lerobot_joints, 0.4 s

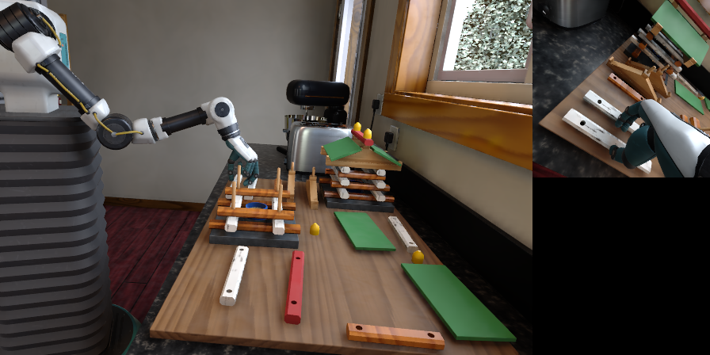R joints 35 0 74 -9 -85 19, 581 -252 46, -19 7 -98, 92 -34 -20, 31, tips 15 23 125, 24 69 126, 6 69 125, -10 40 66, -21 39 59. Torso joints 460. Base. Camera 329 -1282 366, 30 91 -28, 95 -29 6
{"j1.pos": 34.5, "j2.pos": 0.0, "j3.pos": 74.2, "j4.pos": -8.6, "j5.pos": -84.8, "j6.pos": 19.2, "grip.pos": 33, "thumb_x.pos": 14.9, "thumb_y.pos": 22.8, "thumb_z.pos": 124.5, "index_x.pos": 23.8, "index_y.pos": 69.4, "index_z.pos": 125.9, "middle_x.pos": 6.4, "middle_y.pos": 69.0, "middle_z.pos": 125.0, "ring_x.pos": -9.6, "ring_y.pos": 39.8, "ring_z.pos": 66.3, "little_x.pos": -21.4, "little_y.pos": 39.1, "little_z.pos": 59.1, "t1.pos": 460.2, "forward.pos": 0.0, "left.pos": 0.0, "turn_left.pos": 0.0}

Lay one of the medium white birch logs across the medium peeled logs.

{"j1.pos": 30.7, "j2.pos": -1.0, "j3.pos": 80.0, "j4.pos": -10.5, "j5.pos": -84.3, "j6.pos": 19.1, "grip.pos": 34, "thumb_x.pos": 15.0, "thumb_y.pos": 22.9, "thumb_z.pos": 124.5, "index_x.pos": 23.8, "index_y.pos": 70.3, "index_z.pos": 124.9, "middle_x.pos": 6.4, "middle_y.pos": 71.5, "middle_z.pos": 125.2, "ring_x.pos": -9.6, "ring_y.pos": 39.8, "ring_z.pos": 66.3, "little_x.pos": -21.2, "little_y.pos": 39.0, "little_z.pos": 58.6, "t1.pos": 460.2, "forward.pos": 0.1, "left.pos": 0.0, "turn_left.pos": 0.0}
